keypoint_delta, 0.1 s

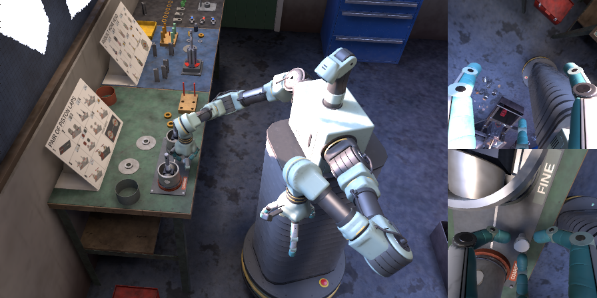R -143 1364 1177, -4 100 2, 94 5 -33, 41, tips 0 -29 132, 25 14 133, -25 14 133. L 207 1005 628, 0 100 0, -87 0 50, 142, tips 0 82 147, 71 -41 147, -71 -41 147. Base. Camera 1390, 1 73 68, 100 -2 0

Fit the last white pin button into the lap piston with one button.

R505500498484495506492503504t500500500i500500500m500500500 L500500500500500500500500500 B500500500
